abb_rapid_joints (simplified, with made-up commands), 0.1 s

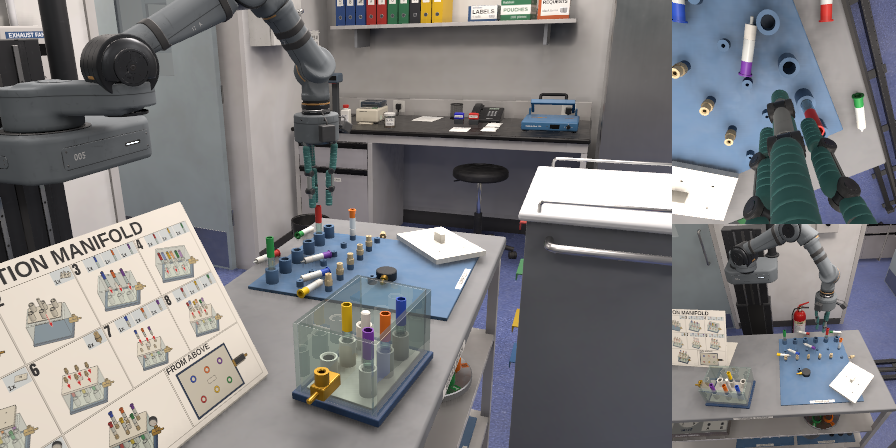R joints -16 -47 55 88 -12 44 125, 398 422 138, 0 -1 -100, -95 -30 0, 32. Torso joints 942. Base. Camera 965 -757 509, -39 87 -31, 92 40 -3
MoveAbsJ [-16.4,-47.3,54.6,88.1,-11.7,43.9,124.9], v10, fine, tool0;
g_MoveTo 31.7;
Set_torso [942.1];
Set_base [0.0,0.0,0.0];

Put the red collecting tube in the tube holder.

MoveAbsJ [-20.8,-45.7,56.7,83.4,-12.2,46.5,126.9], v300, fine, tool0;
Set_base [0.0,0.2,0.0];
